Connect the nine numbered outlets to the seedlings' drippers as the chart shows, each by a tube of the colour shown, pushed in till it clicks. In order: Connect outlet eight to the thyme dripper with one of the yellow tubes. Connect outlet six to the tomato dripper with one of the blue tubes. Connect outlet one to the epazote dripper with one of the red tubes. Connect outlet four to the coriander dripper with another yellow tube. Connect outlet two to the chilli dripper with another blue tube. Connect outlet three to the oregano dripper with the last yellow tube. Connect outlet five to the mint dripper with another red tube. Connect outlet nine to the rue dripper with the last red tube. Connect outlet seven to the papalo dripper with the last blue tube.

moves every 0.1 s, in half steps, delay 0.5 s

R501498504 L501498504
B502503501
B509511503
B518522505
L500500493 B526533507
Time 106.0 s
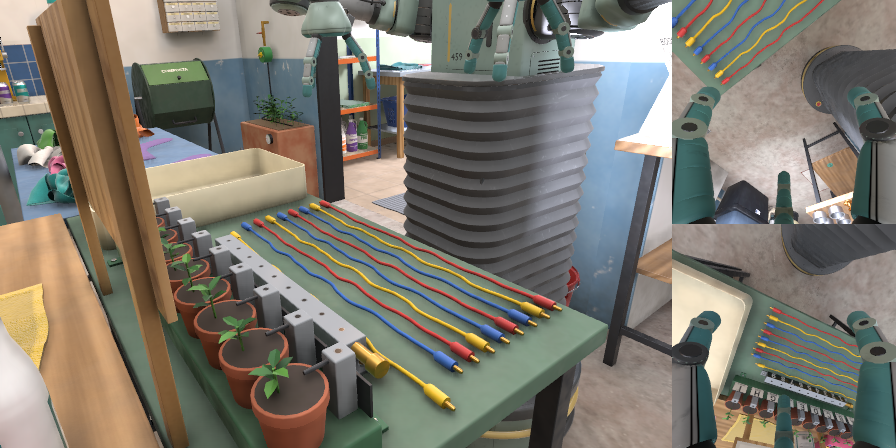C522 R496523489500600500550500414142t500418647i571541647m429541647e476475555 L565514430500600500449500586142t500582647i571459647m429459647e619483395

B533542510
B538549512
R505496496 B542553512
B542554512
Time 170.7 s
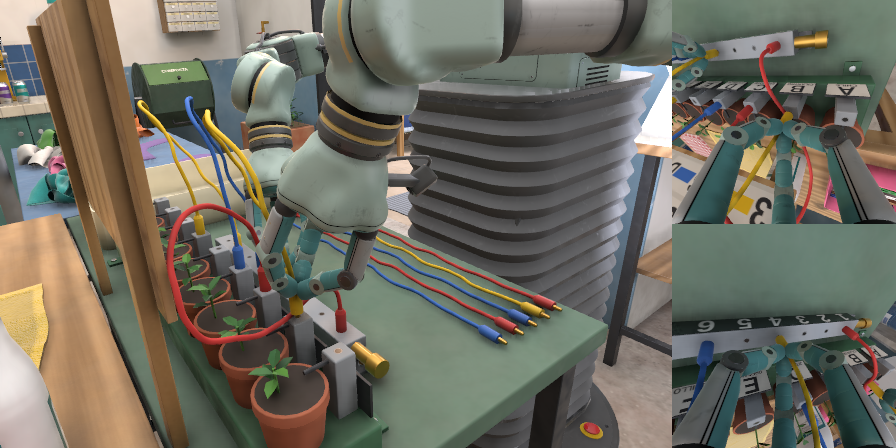C522 R479570391507592462518461410001t500493645i509505646m492504647e471510483 L489553344466592519579539453001t500507645i509495646m492495646e578498347

Rt500502499i492497497m509496496 Lt500499499i492503497m508503496
hold
L501502502m508503497
hold
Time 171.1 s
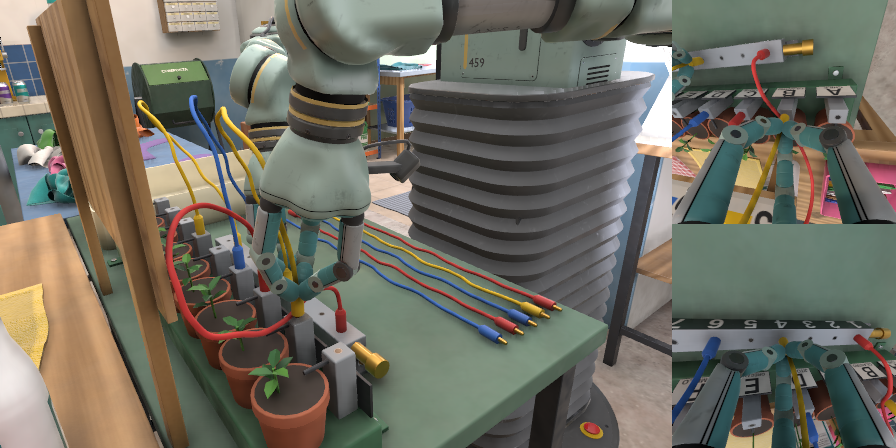C522 R479571391504597476518476405002t500493645i510505646m492504646e475505474 L489554344479597511583523450002t500506645i509496645m491497646e570494351

hold
R506506508504500502500 L508508504498500494500
R506512511510500503500 L511512504497500490500m508502496
R506516511 L511516504
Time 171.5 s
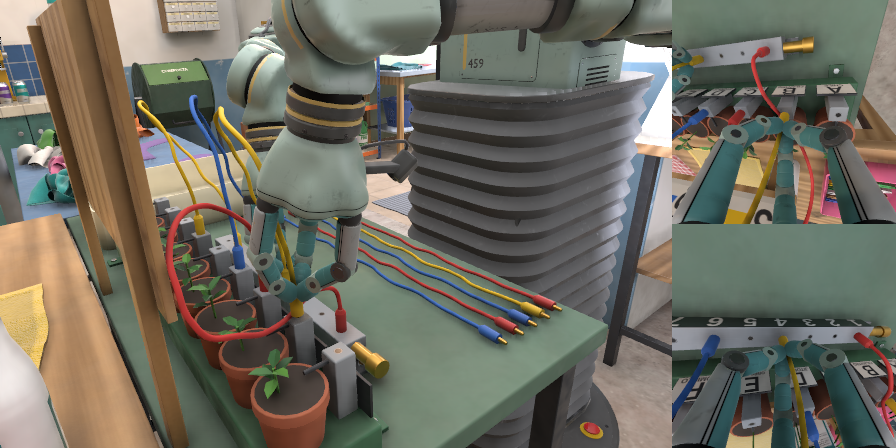C522 R479570390504597476518475405001t500494645i510503646m492503646e474505474 L489553344478597512583525450002t500507645i510497646m492497646e571494350

R504522509 L508522504
R503528508 L507528502t500498499i491503496m509503495
R502532506 L504532502t500497499i490504495m511504495
R502538506 L504538502t500496499i489505495m512505494
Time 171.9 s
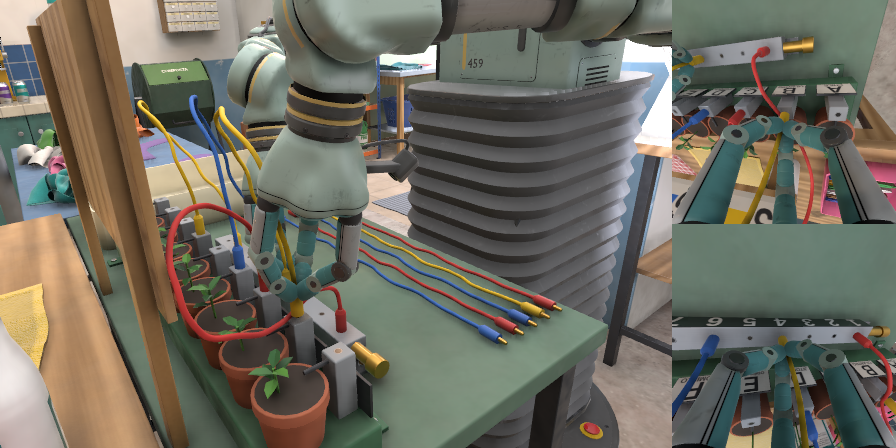C522 R479570390504597476518475405001t500494645i510503646m492503647e474505475 L489553344478597512583525450001t500507644i510497646m492498646e571494350

R501544504 L503542500t500496498i489505494m513506493
R501550504 L503548500t500496498i488506494m514506493
R501554504 L503554500t500495498i487507493m516507492
Lt500496499i487506494m515506493
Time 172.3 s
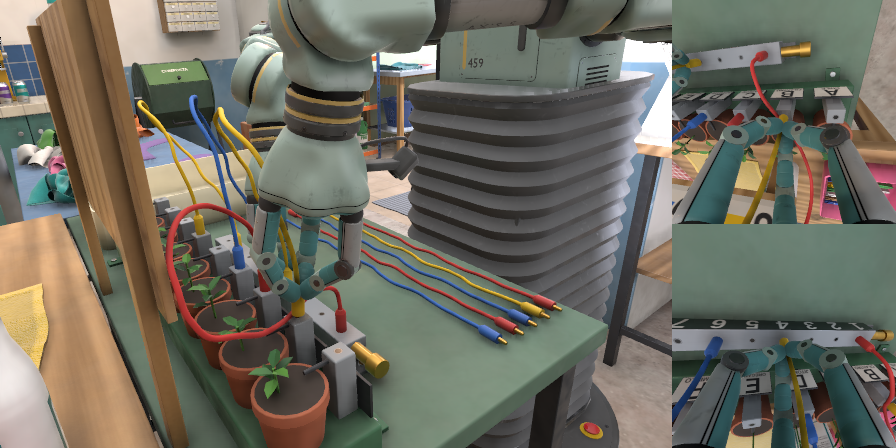C522 R479570391503598478519478404002t500494645i510504646m491503647e475504473 L490553344481598510584521450002t500506644i509496646m491497646e570493351

L506542501t500502501i492503497m510503496
hold
hold
Li493502497m510501496
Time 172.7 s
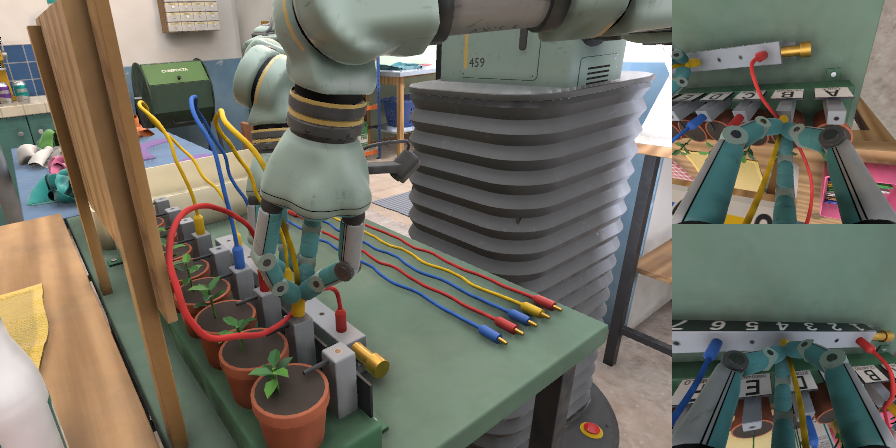C522 R479571391502597478519478404002t500494644i510504646m491504646e475505473 L490554344480598510584522450001t500504643i509496645m490496646e570494351

R503542508 Lt500498500i492502497m510501497
R503538508 Lt500497499i492503496m510502496
R504516505t500499500i494499498m507499498 L501498502t500501500i495501497m507500497
R503494508t500494502i499502500m501502500 L507492502t500506501i501498499m500496499
